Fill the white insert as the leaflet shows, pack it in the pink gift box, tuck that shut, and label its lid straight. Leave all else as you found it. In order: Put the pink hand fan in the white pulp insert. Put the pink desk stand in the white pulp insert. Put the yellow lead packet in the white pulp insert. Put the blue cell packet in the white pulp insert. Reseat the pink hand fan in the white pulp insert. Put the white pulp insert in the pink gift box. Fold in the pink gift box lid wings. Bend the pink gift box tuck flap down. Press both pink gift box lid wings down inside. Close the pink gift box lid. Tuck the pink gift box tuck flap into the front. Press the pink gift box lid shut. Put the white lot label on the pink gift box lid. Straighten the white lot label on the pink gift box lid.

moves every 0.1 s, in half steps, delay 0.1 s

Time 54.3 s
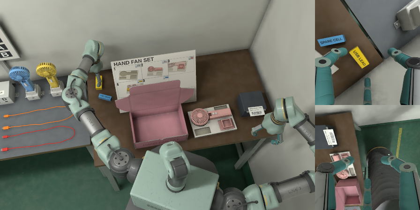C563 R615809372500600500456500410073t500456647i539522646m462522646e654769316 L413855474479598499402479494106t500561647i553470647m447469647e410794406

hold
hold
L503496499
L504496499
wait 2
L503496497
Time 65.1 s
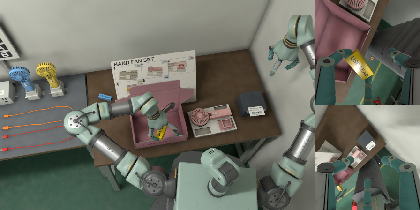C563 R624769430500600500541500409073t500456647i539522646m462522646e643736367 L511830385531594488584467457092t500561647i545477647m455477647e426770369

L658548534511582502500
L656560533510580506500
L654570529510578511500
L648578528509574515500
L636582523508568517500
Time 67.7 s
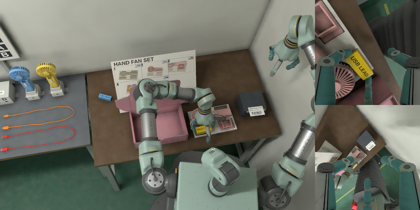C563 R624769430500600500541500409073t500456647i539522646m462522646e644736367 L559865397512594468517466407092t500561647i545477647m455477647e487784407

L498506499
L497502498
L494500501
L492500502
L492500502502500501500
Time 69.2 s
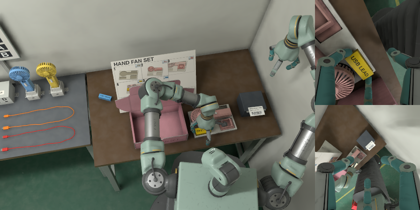C563 R624769430500600500541500409073t500456647i539522646m462522646e644736367 L559869397503598482520481404092t500561647i546478647m455478647e493781407

L499498497
Li494501500m506501500
Li500500501m501500500
Lt500502500i501499500m499499500
Lt500503500i503498500m498498500
Lt500505500i503498500m497498500
Lt500502500i503498500
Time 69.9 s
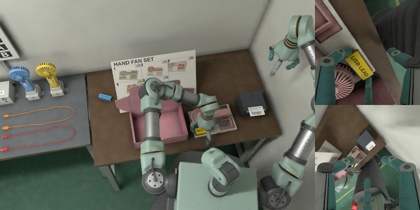C563 R624769430500600500541500409073t500456647i539522646m462522646e644736367 L559868397503598482520481404096t500562647i547477648m453477647e493781407

Lt500499500i503498500
Lt500498500i504497500
hold
Li504497500
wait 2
L498494499
L498488499
L495458497500498500500
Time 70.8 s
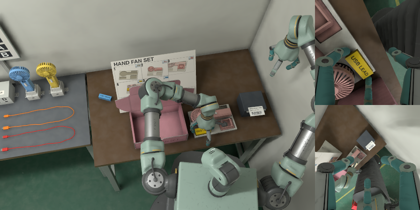C563 R624769430500600500541500409073t500456647i539522646m462522646e644736367 L559868397503598482520481404101t500563647i552474648m451475647e493780407

L484410495500496500500t500499500i501498500m497497500
L455384489501486498500t500497500i500498499m497496499
L412388483504472498500i499497499m498496499
L374410476504458498500
L350426473505450496500t500499500
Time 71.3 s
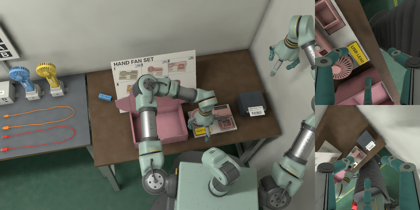C563 R624769430500600500541500409073t500456647i539522646m462522646e644736367 L554853396505598483526482405103t500561647i552472647m449472647e485770404

L341434472507446497500t500499500m500499500
L339438471507446497500
L338442473505444496500e320484384
L337448479503440495500
L335458490501436494500
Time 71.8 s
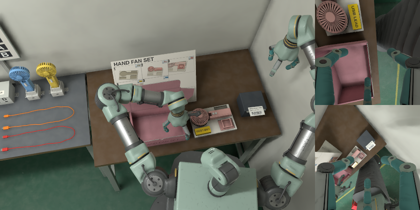C563 R624769430500600500541500409073t500456647i539522646m462522646e644736367 L523840391513599490558485420103t500560647i551471647m449471647e448763388

L332470502500432493500
L331480511498428492500
L330488517497426489500
L329490522496424488500
L328492523496424488500
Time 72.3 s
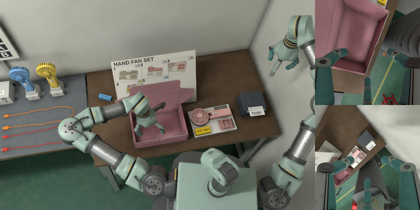C563 R624769430500600500541500409073t500456647i539522646m462522646e643736367 L490834391522598499587480454103t500560647i551470647m449471647e417773355

L328492523495424490500
L328492523495424490500
L328492523496424491500
L328492523496424491500e491560431
L340498538496422491500e497538463
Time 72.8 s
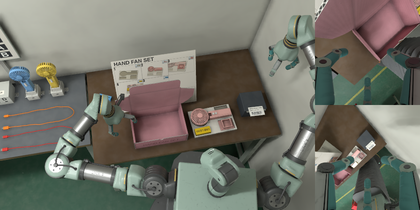C563 R624769430500600500541500409073t500456647i539522646m462522646e643736367 L456832396529595510595471504103t500560647i551470647m449471647e407792329

L361510565496418491500e501512498
L398524597494418494500
L439538625494420499500
L474548646494424501500
L495554657494428501500e532428630
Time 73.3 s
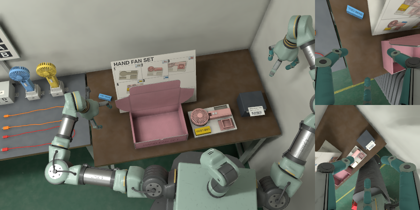C563 R623769430500600500541500409073t500456647i539522646m462522646e643736367 L430836410526594522577466554103t500560647i551470647m449471647e407794329

L504556662494430501500e550438648
L510558663494430501500e565458658
L511562653496436502500
L511568634498446503500
L510560598501460503500
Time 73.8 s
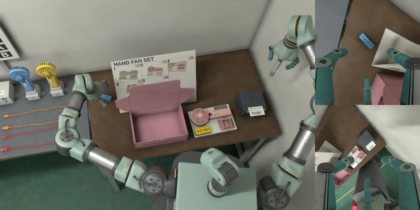C563 R624769430500600500541500409073t500456647i539522646m462522646e643736367 L429847442514595526542470586103t500560647i551470647m449470647e415782356

L508540559
hold
hold
hold
L503496499500500500500
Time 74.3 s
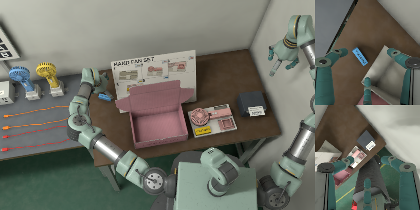C563 R624769430500600500541500409073t500456647i539522646m462522646e643736367 L429855454508596528527471592103t500560647i551470647m449470647e422784368

hold
hold
hold
L502496497
hold
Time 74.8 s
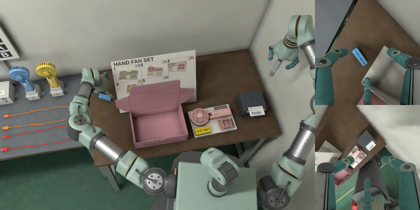C563 R624769430500600500541500409073t500456647i539522646m462522646e643736367 L429855455508596528527471592103t500560647i551470647m449470647e423784368

L503496495
L505494496
hold
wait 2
L504522500
L505546503
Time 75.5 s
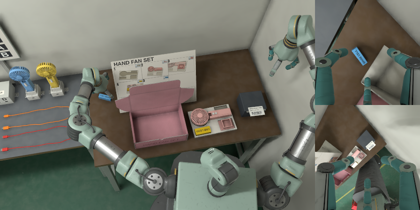C563 R624769430500600500541500409073t500456647i539522646m462522646e643736367 L430855454508596528527471592103t500560647i551470647m449470647e423783368

L506564506
L505564508
L505554508
L504542505
L504526500
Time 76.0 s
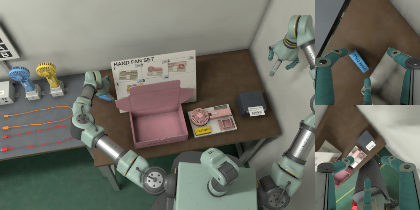C563 R624769430500600500541500409073t500456647i539522646m462522646e643736367 L430866456508596528527471592103t500560647i551470647m449470647e425789372

hold
L502502497
hold
hold
Li487508500m513508500
Li487507500m512507500
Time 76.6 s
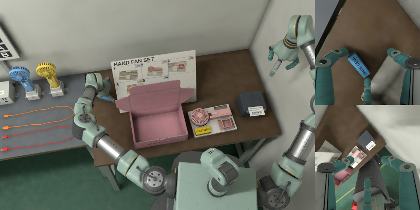C563 R624769430500600500541500409073t500456647i539522646m462522646e643736367 L431870457508596528527471592102t500560647i551471647m449471647e425790372

Li488507500m512507500
Li490505501m510505501
Li490505500m510504500
Lm509503500
Li490502500
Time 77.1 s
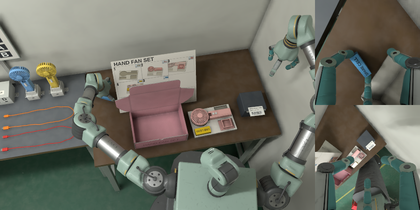C563 R624769430500600500541500409073t500456647i539522646m462522646e643736367 L431870456508596528527471592085t500560647i541479648m459478648e425790372

hold
hold
R502498497 L501480498i491501499
L502462497
L501432487500502500500
L503412469499506502500
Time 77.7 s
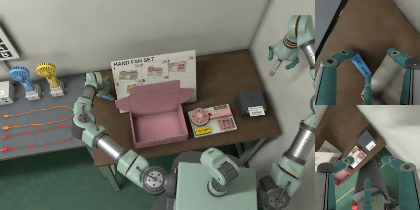C563 R624769430500600500541500409073t500456647i539522646m462522646e643736367 L431867457508596528527471592085t500560647i540479648m459479648e425790372

L504410429500518504500
L505422388500528504500
L504438357499536506500
L505446343499538506500
L505450339499540506500
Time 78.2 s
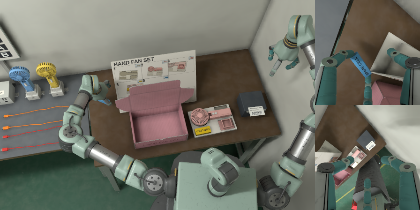C563 R624769430500600500541500409073t500456647i539522646m462522646e643736367 L431852439510596527542472586085t500560647i540479648m459479648e416784357

L508452338499540506500
L508450338499540506500
L510450339499542506500
L523452345498548508500e490568395
L544456356496554510500e495552417
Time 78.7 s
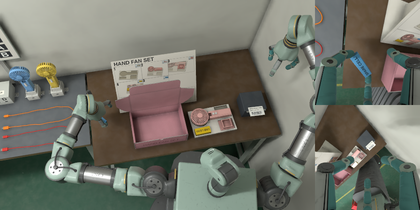C563 R624769430500600500541500409073t500456647i539522646m462522646e643736367 L433842404513596523567475569085t500560647i540479648m459479648e406796323

L584466394494564510500e500518477
L622480436491572511500
L649490472488578512500
L661496494488580512500
L666500501489578510500
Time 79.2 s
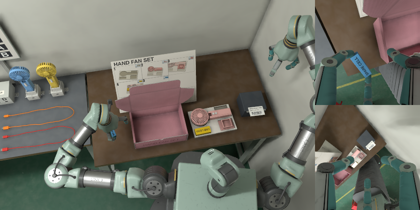C563 R624769430500600500541500409073t500456647i539522646m462522646e643736368 L452838391513598514592482536085t500560647i540479648m459479648e406796324

L669500503490578508500
L671502504490578508500
L671502504490578508500e599408683
L673502506490578508500e622416683
L673502506490578508500
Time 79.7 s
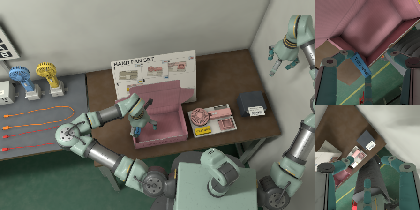C563 R624769430500600500541500409073t500456647i539522646m462522646e643736367 L485838393510600501598491484085t500560647i540479648m459479648e416777355

L673502506490578508500
L673502506490578508500
L676502505490578508500
L673504506490576508500
L670506513490572505500
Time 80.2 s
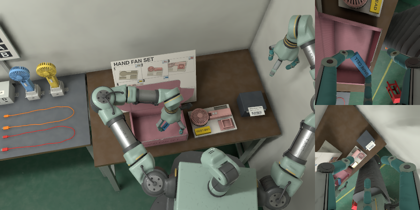C563 R624769430500600500541500409073t500456647i539522646m462522646e643736367 L519839395500600491577494436085t500560647i540479648m459479648e447765388

L665510526489566503500
L657516547489554495500
L647522567489544491500
L637528582488534485500
L630530590487528483500
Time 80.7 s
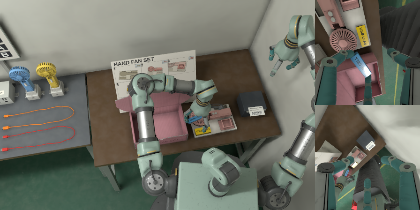C563 R624769430500600500541500409073t500456647i539522646m462522646e644736367 L550842404495599484545488412085t500560647i540479648m459479648e483766403

L625532594487524483500
L621530593489522484500
L607528582491520485500
L592524571492518486500
L579524563494516487500
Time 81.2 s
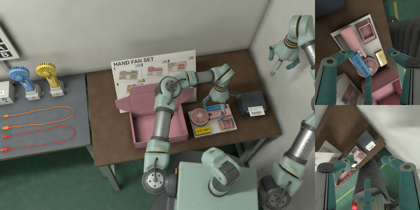C563 R624769430500600500541500409073t500456647i539522646m462522646e644736367 L577849423502597474526474407085t500560647i540479648m459479648e515778405

L561534549495512490500
L540554534498508492500
L520556517499504494500
L507538507
hold
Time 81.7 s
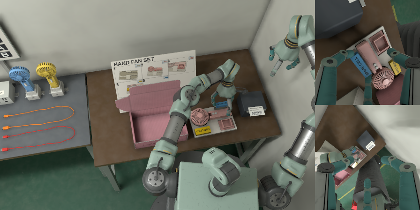C563 R624769430500600500541500409073t500456647i539522646m462522646e644736367 L586858430505595471519470407085t500560647i540479648m459479648e530789402

hold
hold
L496498495
L496504495504500500500
L495522497519498500500
L496536495532496498500
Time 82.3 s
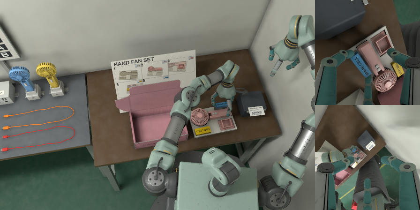C563 R624769430500600500541500409073t500456647i539522646m462522646e644736367 L586859431506596471519471406085t500560647i540479648m459479648e530790401

L496538491537496497500
L498528487534496495500
L500518488
L498510492
L499506494504500498500
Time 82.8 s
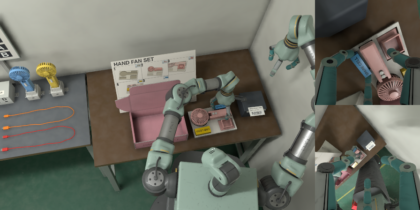C563 R624769430500600500541500409073t500456647i539522646m462522646e644736367 L586866430507599493521491403085t500560647i540479648m459479648e521788405

L496502495
L494500494
L492498490500500500500
L493498493497500501500
L494498494494500501500
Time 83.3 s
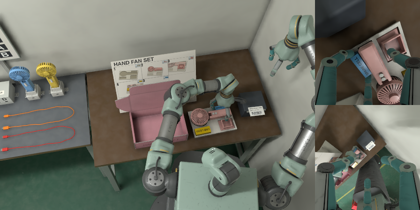C563 R624769430500600500541500409073t500456647i539522646m462522646e644736367 L586867430508599493521492403085t500560647i540479648m459479648e519788405

L497502501489500503500
L498504503482500503500
L499506509472500504500
L498504511467500503500
L500502507471500501500
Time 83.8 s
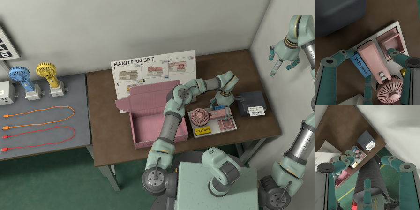C563 R624769430500600500541500409073t500456647i539522646m462522646e644736367 L586868430506599484521484404085t500560647i541479648m459478648e523791404

hold
hold
Li493499500
Lm510501499
hold
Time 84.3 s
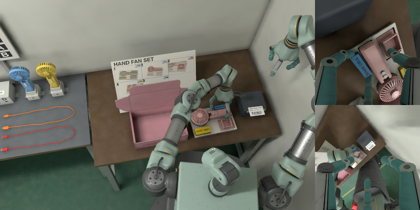C563 R624769430500600500541500409073t500456647i539522646m462522646e643736367 L586868431506596472522472407084t500560647i540480648m458479648e531795401

Li496499500m506501500
Li499500500m501500500
Lt500501500i501499500m499499500
Lt500503500i503498500m498498500
Lt500505500i504498500m497497500
L496500495t500505500i508495500m494495500
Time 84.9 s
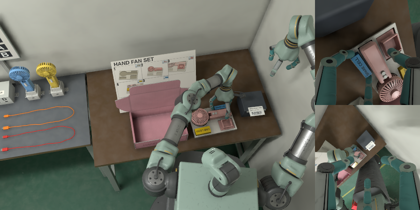C563 R624769430500600500541500409073t500456647i539522646m462522646e643736367 L586868431506596472522472407087t500561647i540480647m456479648e532795401

Lt500499500i513491499m492492499
Lt500495500i513489499m492491499
Lt500493500i512489499m493491499
Li509490499m495493499
Li500499500m496493499
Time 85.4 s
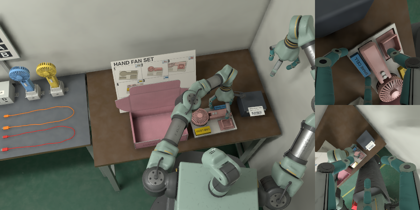C563 R624769430500600500541500409073t500456647i539522646m462522646e643736367 L586868431505596472522471407103t500558647i554468646m450473647e532795401

L495500497i496503500m496493499
L495496497i495504500m497494499
L495490497
L495470497m499496500
L496430495503498499500m501500500
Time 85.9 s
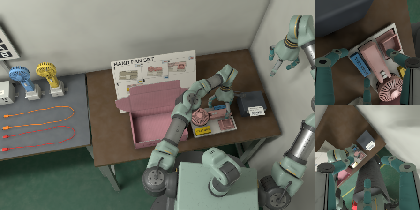C563 R624769430500600500541500409073t500456647i539522646m462522646e643736367 L586868431505596472522472407102t500557647i550471646m447467646e532795401

L494404494505488503500m503504501
L492408490510468506500m503505501
L490430486515450509500
L486454484519440512500
L488466485520434513500m501501500
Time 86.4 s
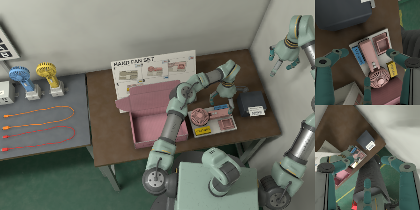C563 R624769430500600500541500409073t500456647i539522646m462522646e644736367 L585853430506598479539478410100t500557647i550471646m450471647e525784403

L488474485520434513500
L489476484522432514500
L489478484522432514500
L490480486519440512500
L492486490512458507500
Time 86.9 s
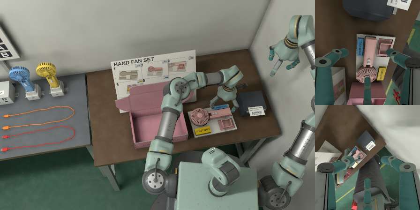C563 R624769430500600500541500409073t500456647i539522646m462522646e644736367 L583848428501600497579497439099t500557647i550471646m450471647e518773403

hold
hold
hold
hold
hold
R498492496 L498492496
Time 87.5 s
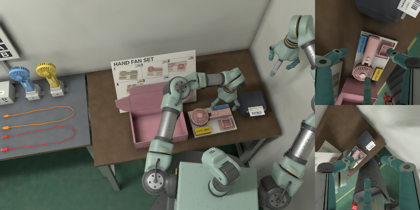C563 R624769430500600500541500409073t500456647i539522646m462522646e643736367 L583847428500600500585500447099t500557647i550471646m450471647e518772403

R498482496e493490507 L498482496e506486499
R498468496e493474507 L497468498e506472499
R496454495e493458507 L498452499e506458499
R496440495e489448507 L497440498e504450500
R498434496e486444508 L498434496e503446499
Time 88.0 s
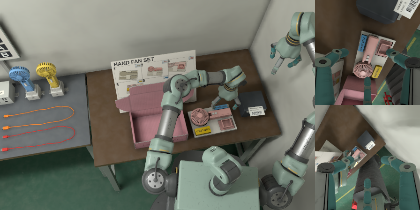C563 R624764430500600500541500409073t500456647i539522646m462522646e643732367 L583842428500600500584500447099t500557647i550471646m450471647e518767403

R497436498e488444509 L497436498e503446499
R497436498e489444507 L497436498e504446500
R497438498e490444508 L498438499e504446500
R498438496e493444507 L498438499e504446500
R498440496e493446507 L498440496e504446500
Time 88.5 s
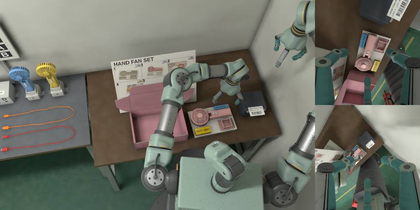C563 R624751430500600500541500409073t500456647i539522646m462522646e642720367 L583829428500600499584500447099t500557647i550471646m450471647e518755403

R498440496e493446507 L498440496e504448500
R496442495e493448507 L498442496e504448500
R495444497e495450509 L497444498e504452500
R495444497e495450509 L497444498e504450500
R497444498e495448509 L497444498e504450500
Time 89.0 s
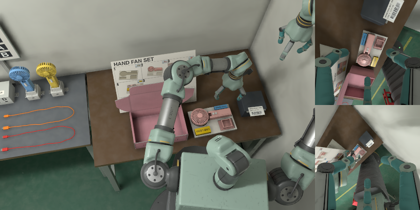C563 R624739430500600500541500409073t500456647i539522646m462522646e642709367 L583818428500600500584500447099t500557647i550471646m450471647e518744403

R498442496e493446507 L497440498e504448500
R498442496e493448507 L498442496e504450500
R498446496e498452508 L498446496e504454500
R496456495e504458509 L498456496e505460503
R498472496e504472509 L497470498
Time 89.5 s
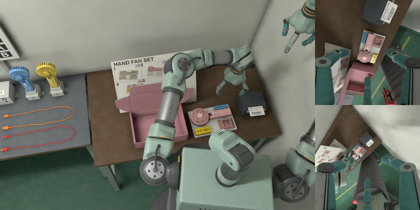C563 R624728430500600500541500409073t500456647i539522646m462522646e642697367 L583807428500600500585500447099t500557647i550471646m450471647e518733403

hold
hold
hold
hold
hold
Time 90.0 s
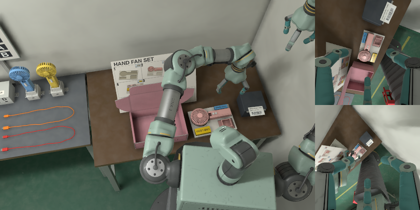C563 R625726430500600500541500409073t500456647i539522646m462522646e644694367 L583805428500600499584500446099t500557647i550471646m450471647e518729403

hold
L498496496 B500501499
B496509491
B491523478
B486537465
B484545458
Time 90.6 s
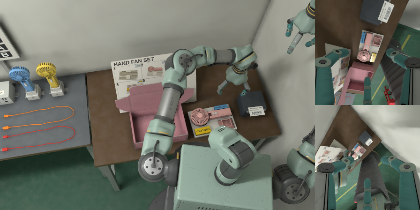C563 R625727424499600500535500406073t500456647i539522646m462522646e638693359 L583805424499600499581500441099t500557647i550471646m450471647e515728402

R476490489 B484545458
B486537465
B491523478
L518504503501500503500
L523504503
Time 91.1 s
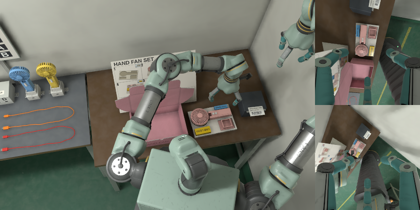C563 R614725410501600500526500403073t500456647i539522646m462522646e627694346 L574804415501600500575499434099t500557647i550471646m450471646e510729401

hold
hold
hold
hold
hold
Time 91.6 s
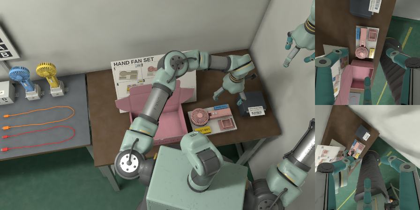C563 R620726411500600500525500403073t500456647i539522646m462522646e628693346 L578805416499600500575501433099t500557647i550471646m450471646e510728401

hold
hold
hold
hold
hold
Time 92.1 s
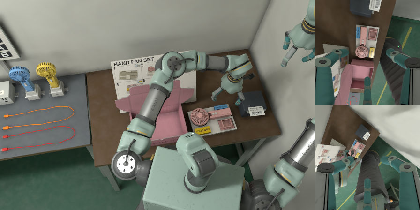C563 R620727412500600500525500403073t500456647i539522646m462522646e628694346 L578805416499600500575501434099t500557647i550471646m450471646e510729401

hold
R491496496t500497500i503502500m497502500 L492512499501474498500t500497500i496502500m503502500
Rt500492500i506504500m493504500 L496532500501450498500t500489500i489506500m510506500
L497546503501430498500t500489500i489507500m511506500
R499508497 L498550504502422496500t500491500i489506500m511506500
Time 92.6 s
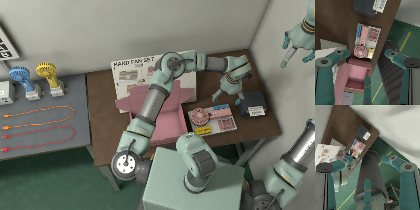C563 R618726411500600500526500403082t500451647i542524646m458524647e628693346 L577808416500600500584500446086t500551647i544474646m456474647e510730402

R486548488 L497550503502420496500t500492500i490506500m510506500
R469592474500502500500 L495550502502420496500t500492500i495503500m505503500
R456630465 L495550502502420496500t500494499i493504499m507504499
R451648461 L495550502502420496500t500498500i499501500m502501500
R450654460 L495550502502420496500t500497499i496502499m504502499
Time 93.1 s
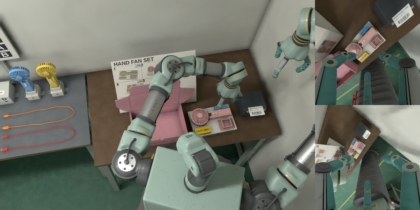C563 R614744407500600500525500403088t500448647i545526646m455526646e639705345 L577819417502600502600498504060t500539646i532481646m468481646e510739403

R448656459502502501500 L495550502502418496500t500488497i487508496m513508496
R448658459 L495550502501418498500t500499500i499501500m501501500
R447658461 L495550502503418497500t500492499i491505498m510506498
R448658459499502502500e525612519 L495550502503418497500t500504502i506497503m494496503
R448658459e518614518 L495550502502418496500m495497502
